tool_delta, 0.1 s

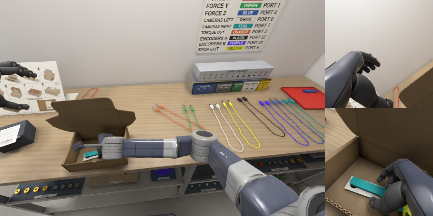R -290 560 289, -44 89 -13, -28 0 96, 23, tips 15 20 124, 15 73 126, 7 44 74, -10 41 65, -22 40 58. L -393 222 302, 6 76 64, -7 65 -76, 80, tips 15 1 124, 21 -94 126, 4 -94 125, -13 -94 122, -27 -94 107. Base. Head -5 44. Camera 1468, 0 70 72, 100 0 0

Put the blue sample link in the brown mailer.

R501500499500500500499t500500500m500500500r500500501l501500501 L500500500500500500501t500500500i500500500m500500500r500500500l500498500 B500500500 E499500
